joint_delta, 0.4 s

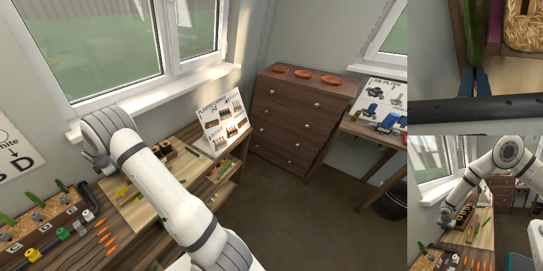R joints -17 49 87 -15 29 107, 709 168 35, 29 -4 -96, -94 -21 -28, 5. Torso joints 408. Camera -6 100 730, 63 -45 -64, -59 -81 0

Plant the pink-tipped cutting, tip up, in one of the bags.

R538431533735502255495
